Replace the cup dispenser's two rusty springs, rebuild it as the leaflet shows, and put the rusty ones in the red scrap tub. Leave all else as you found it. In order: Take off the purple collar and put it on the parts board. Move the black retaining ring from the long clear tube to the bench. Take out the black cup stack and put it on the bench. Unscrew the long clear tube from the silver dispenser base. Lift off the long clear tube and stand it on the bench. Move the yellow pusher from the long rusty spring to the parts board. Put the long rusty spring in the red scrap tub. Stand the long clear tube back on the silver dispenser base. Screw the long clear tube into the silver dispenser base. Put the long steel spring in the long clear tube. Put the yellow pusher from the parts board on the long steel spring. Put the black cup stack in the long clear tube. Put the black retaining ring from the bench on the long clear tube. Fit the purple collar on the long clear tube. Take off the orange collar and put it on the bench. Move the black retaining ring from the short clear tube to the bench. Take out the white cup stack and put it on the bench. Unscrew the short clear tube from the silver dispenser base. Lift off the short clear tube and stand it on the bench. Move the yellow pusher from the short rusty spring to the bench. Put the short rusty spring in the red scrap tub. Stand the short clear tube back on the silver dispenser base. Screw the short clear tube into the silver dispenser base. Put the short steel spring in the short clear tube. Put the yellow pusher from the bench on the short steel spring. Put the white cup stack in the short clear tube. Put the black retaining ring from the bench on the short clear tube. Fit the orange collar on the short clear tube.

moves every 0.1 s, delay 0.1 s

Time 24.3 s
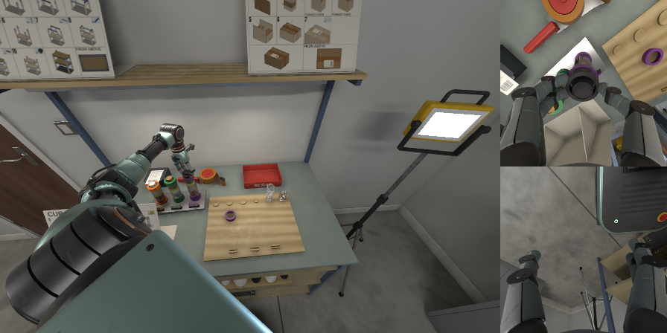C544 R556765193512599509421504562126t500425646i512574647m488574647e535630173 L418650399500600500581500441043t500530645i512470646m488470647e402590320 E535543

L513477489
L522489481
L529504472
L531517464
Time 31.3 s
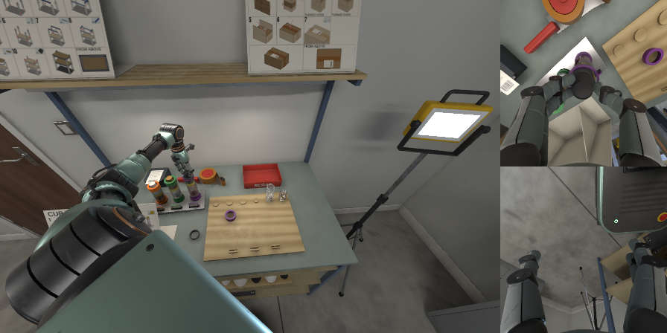C544 R556765193512599509421504562126t500425646i512574647m488574647e535630173 L417651399500600500581500441026t500522646i512480647m488478647e403590321 E535543

Lt500495498i500501499m500504499
Lt500494499i500503500m500505499
hold
L501498498
L501498497
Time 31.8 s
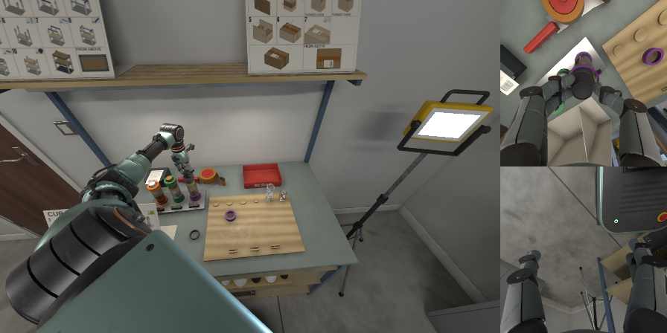C544 R556765193512599509421504562126t500425646i512574647m488574647e535630173 L418651399500600500581500441025t500521645i512479647m488478647e403590321 E535543

hold
hold
hold
L500490499
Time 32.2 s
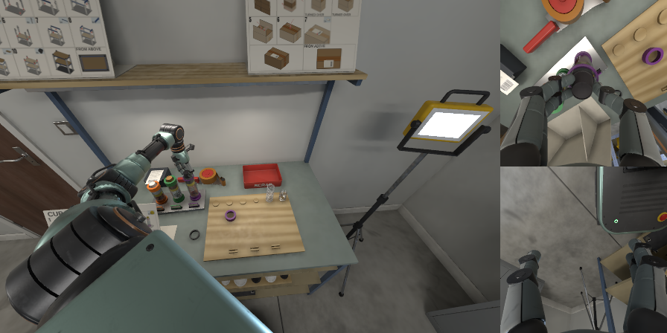C544 R556765193512599509421504562126t500425646i512574647m488574647e535630173 L418651398500600500581500441025t500521646i512479647m488478647e402590320 E535543

L500481499
L500470499
L502465498
L506464496500503500500
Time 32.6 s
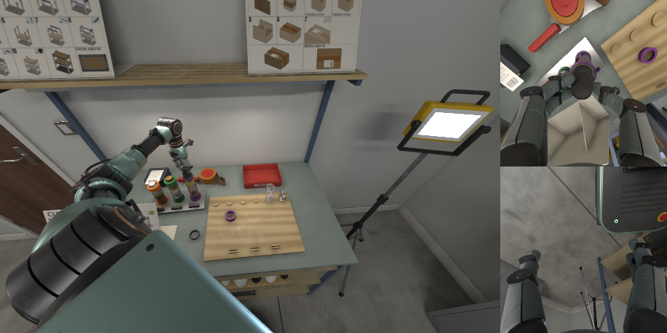C544 R556765193512599509421504562126t500425646i512574647m488574647e535630173 L418643398500600500581500441025t500521646i512479647m488478647e400587321 E535543

L512469493500508500500
L519482489500516500500
L524496485500524500500
L524510481499532500500
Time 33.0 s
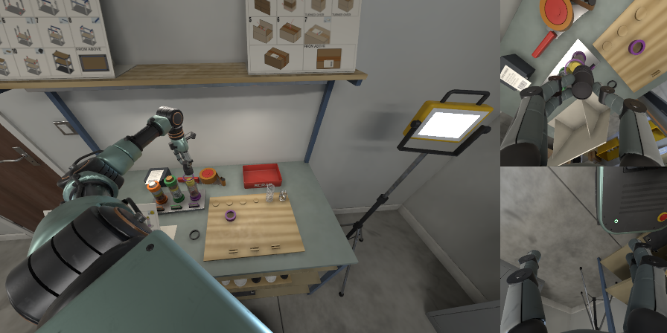C544 R556765193512599509421504562126t500425646i512574647m488574647e535630173 L424633395500600500570500428025t500521646i512479647m488478647e397580321 E535543

L522519479499538500500
L518525478500540500500i500504498m500506498
L514529477500541500500t500494498i500505498m500507498
L509532477499541500500t500493497m500508498
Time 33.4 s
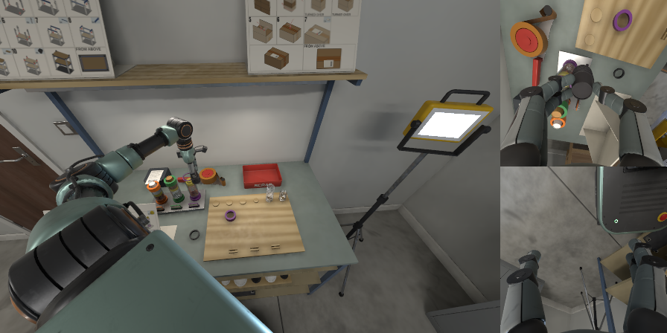C544 R556765193512599509421504562126t500425646i512574647m488574647e535630173 L432642387499600500521500402025t500521646i512480646m488478647e395581318 E535543

L505533479499541499500t500492497
L502535478500542499500
L499537478500541500500
L495540477500541500500
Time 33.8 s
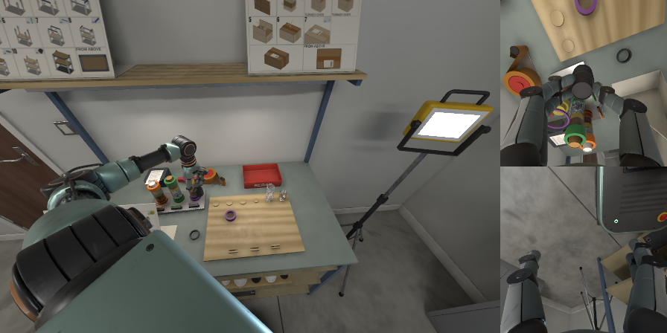C544 R556765193512599509421504562126t500425646i512574647m488574647e535630173 L434657378499600500462500408024t500520645i512480646m488478647e392583313 E535543

L492542476500540499500
L489545475500539500500
L486547476500536500500
L486543481500525500500
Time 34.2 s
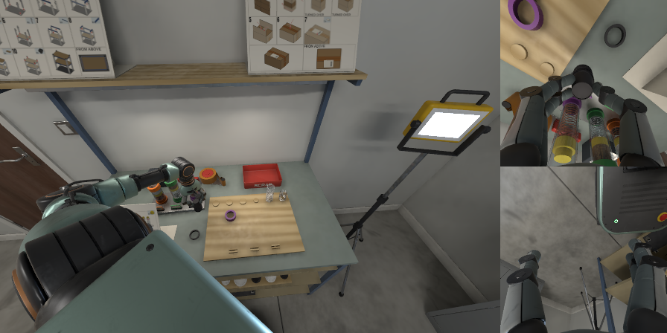C544 R556765193512599509421504562126t500425646i512574647m488574647e535630173 L430676368500600500417500444024t500520645i512480646m488478647e390588307 E535543

L489535486500513500500
L495526493500505500500t500494498i500504499m500507498
L499518497i500503499m500506498
L501508499t500495498
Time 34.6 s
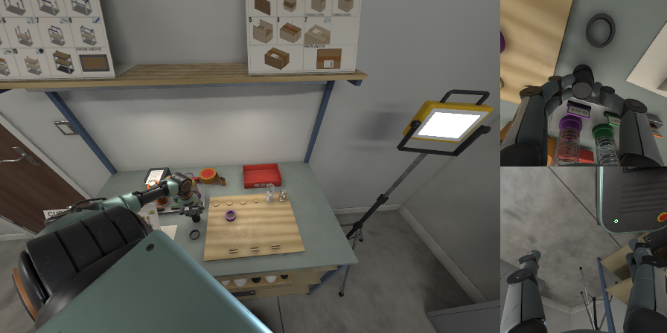C544 R556765193512599509421504562126t500425646i512574647m488574647e535630173 L426691364500600500408500460024t500521645i512480646m488478647e392598300 E535543

L501502499
Lm500505499
hold
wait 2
L500499500
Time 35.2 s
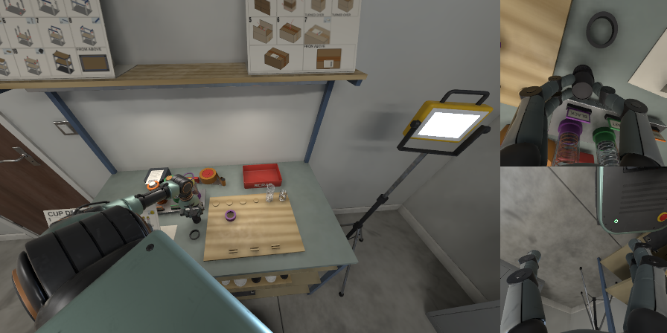C544 R556765193512599509421504562126t500425646i512574647m488574647e535630173 L426692364500600500409500460025t500521645i512480646m488478647e393601299 E535543

L500499501
hold
hold
hold
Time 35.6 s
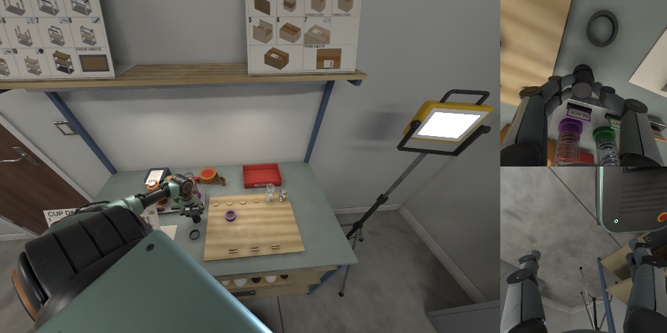C544 R556765193512599509421504562126t500425646i512574647m488574647e535630173 L425692364500600500409500460025t500521645i512480646m488478647e393601299 E535543

L501499499500501500500t500497499i500501499m500503499
L500499499500502500500t500500501i500501500m500500501
L500499499500503500500t500502500i500499500m500498500
L500498499500503500500t500503500i500497500m500497500
L501491499t500504499i500496500m500496499
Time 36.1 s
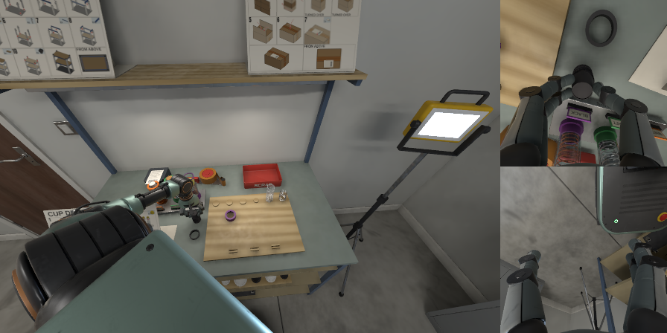C544 R556765193512599509421504562126t500425646i512574647m488574647e535630173 L425692364500600500408500462027t500522646i512479646m488477647e393601299 E535543

L501482500501502500500t500508500i500492500m500493500
L501477500501506500500t500515500i500484500m500485500
L503475501500513500500t500514500
L506472505499523500500i500490500
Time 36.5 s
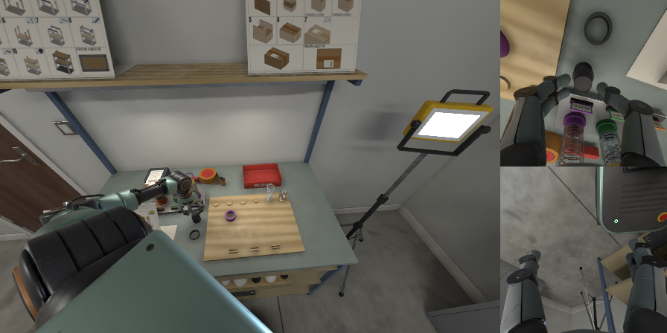C544 R556765193512599509421504562126t500425646i512574647m488574647e535630173 L426686364500600501406500467044t500531645i512471646m488469647e390594301 E535543

L510467509500533500500t500504500
L513464514500539500500
L513461518500541500500
L512460522500542500500
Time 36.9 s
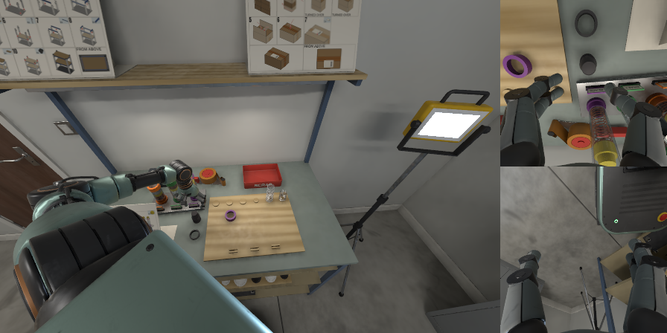C544 R556765193512599509421504562126t500425646i512574647m488574647e535630173 L429673368500600501401500510062t500540645i512461646m488461647e388584307 E535543

L509460524500542500500
L505461527500543500500
L500463530500543501500
L492468532500543501500
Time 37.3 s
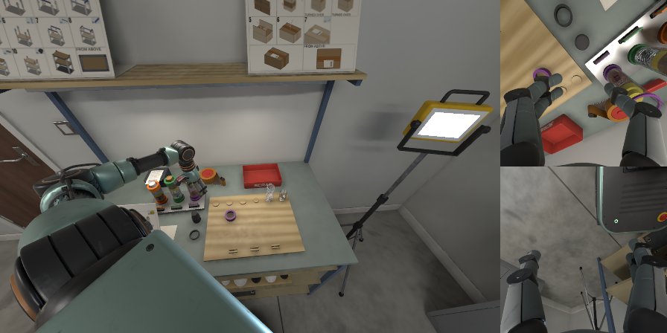C544 R556765193512599509421504562126t500425646i512574647m488574647e535630173 L433657379500600500424500565062t500540645i512461646m488461647e390581313 E535543

L484473533500541500500
L475483530500535500500
L468491528501529501500
L471498520501520501500
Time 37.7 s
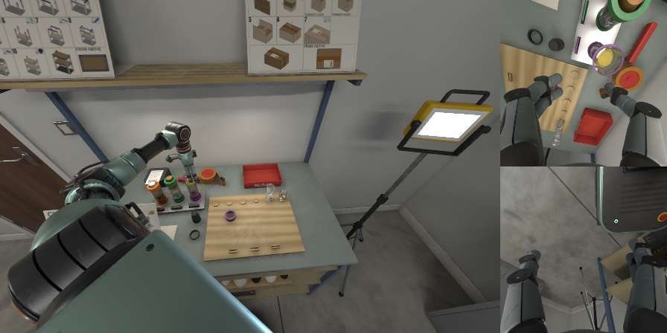C544 R556765193512599509421504562126t500425646i512574647m488574647e535630173 L426646393501600500473501596062t500540645i512461646m488461647e398586318 E535543

L481502510500510501500
L490502504
hold
L500498499501500500500
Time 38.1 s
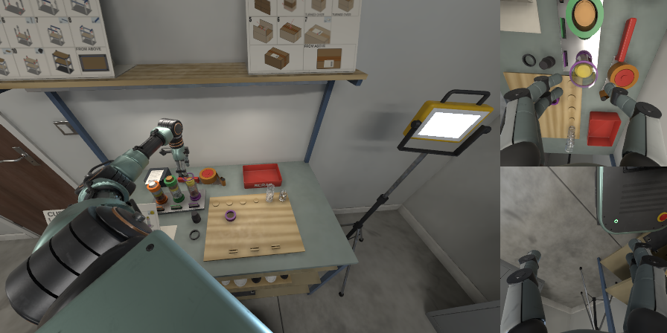C544 R556765193512599509421504562126t500425646i512574647m488574647e535630173 L418646399500600499492501600062t500540645i512461646m488461647e402588321 E535543

hold
hold
hold
hold
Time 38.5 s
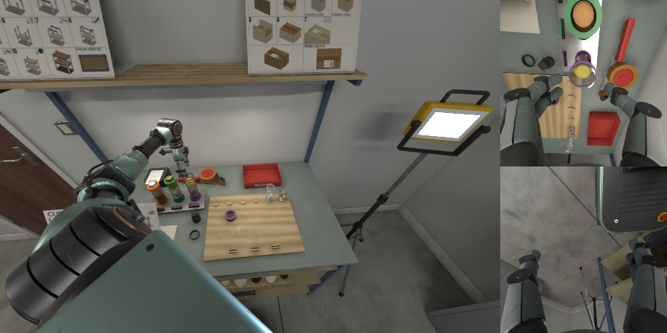C544 R556765193512599509421504562126t500425646i512574647m488574647e535630173 L417646399500600500492500600062t500540645i512461646m488461647e401588321 E535543

hold
hold
L500498497
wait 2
L501499499
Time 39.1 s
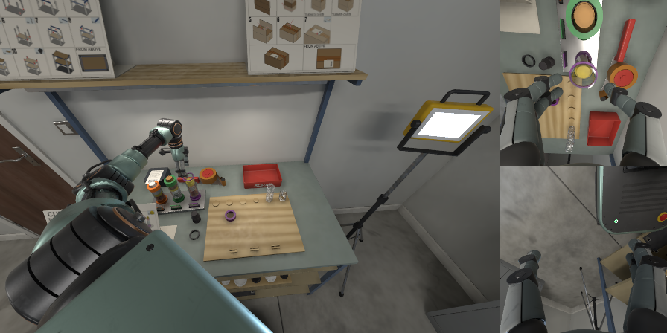C544 R556765193512599509421504562126t500425646i512574647m488574647e535630173 L417646399500600500492500600062t500540645i512461646m488461647e401587321 E535543

L501502499
L501507499
L500515499
L500523499
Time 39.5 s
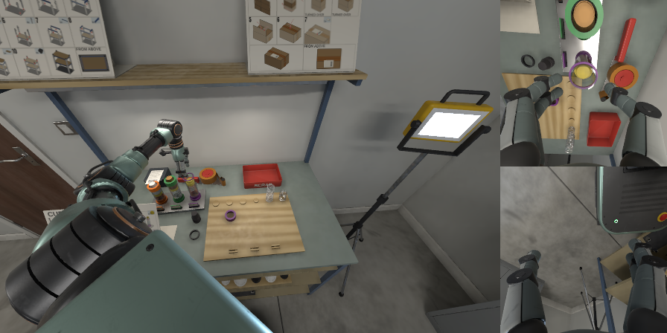C544 R556765193512599509421504562126t500425646i512574647m488574647e535630173 L417647399500600500492500600062t500540645i512461646m488461647e401588321 E535543

L500528499
L500530499
L501526499
L501518499
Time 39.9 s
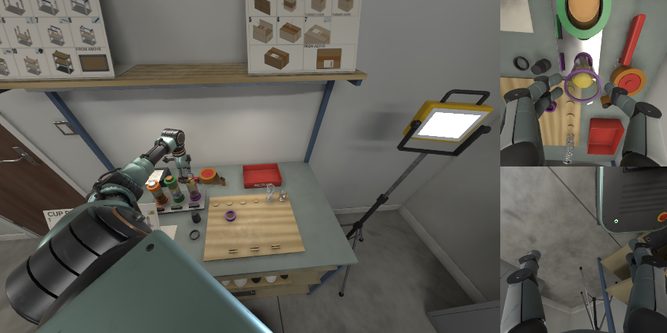C544 R556765193512599509421504562126t500425646i512574647m488574647e535630173 L417659399500600500492500600062t500540645i512461646m488461647e406594321 E535543

L500510499
L500504498
hold
hold
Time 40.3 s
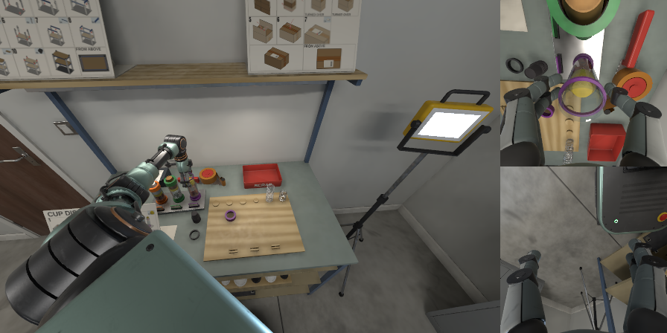C544 R556765193512599509421504562126t500425646i512574647m488574647e535630173 L417665399500600500492500600062t500540645i512461646m488461647e408597320 E535543

hold
Lt500492500i500507500m500508500
Lt500488500i500512500m500512500
Lt500488500i500512500m500512500
Lt500490500i500511500m500511500
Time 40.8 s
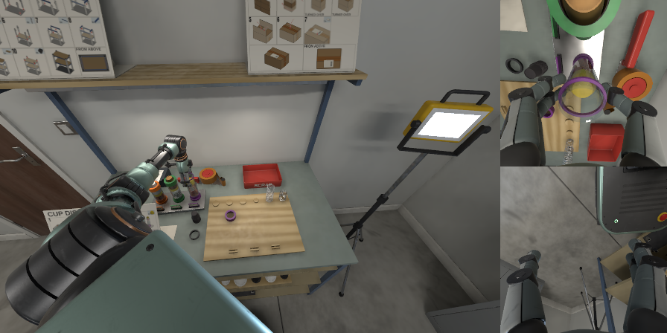C544 R556765193512599509421504562126t500425646i512574647m488574647e535630173 L417665399500600500492500600047t500532645i512468646m488468647e408597320 E535543

Lt500493498i500504499m500505498
Lt500484495i500510497m500511497
Lt500476491i500516495m500517494
hold
Lt500475492i500519495m500520495
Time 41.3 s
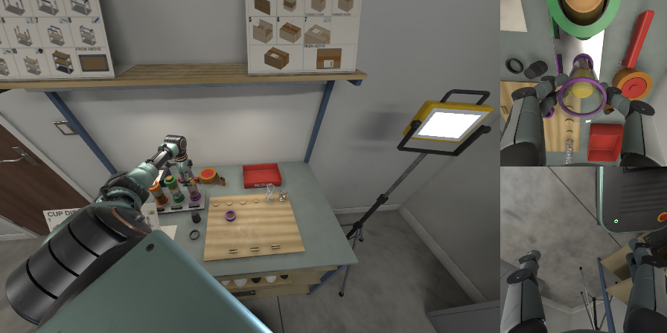C544 R556765193512599509421504562126t500425646i512574647m488574647e535630173 L417665399500600500492500600043t500530645i512470646m488470647e408597320 E535543

Lt500476492m500520495
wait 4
L501497498
hold
hold
L501497498501497500500
L501497498501493500500
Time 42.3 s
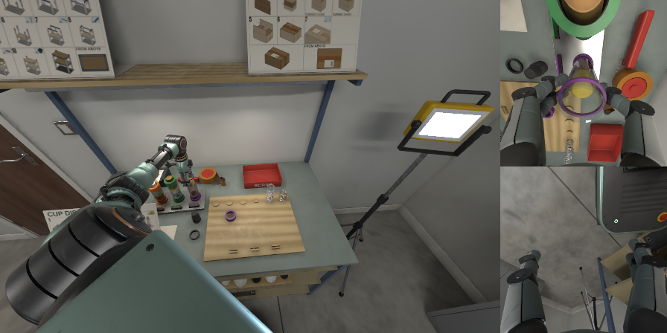C544 R557765192512599509421504562126t500425646i512574647m488574647e535630172 L417665399500600500491500600042t500530645i512471646m488470646e408597320 E535543

L501497498500489500500
L501497498500484500500
L501497498500477500500
L501497498500470500500
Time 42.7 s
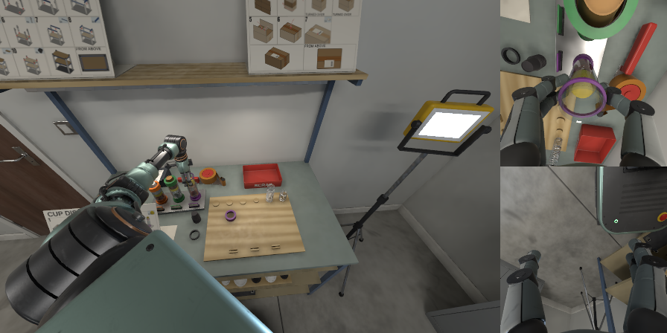C544 R557765192512599509421504562126t500425646i512574647m488574647e536630172 L417665399500600500473500596042t500530645i512471646m488470646e408597320 E535543

L501497498500463500500
L501497498501456500500
L501497498501449500500
L501497498500443500500
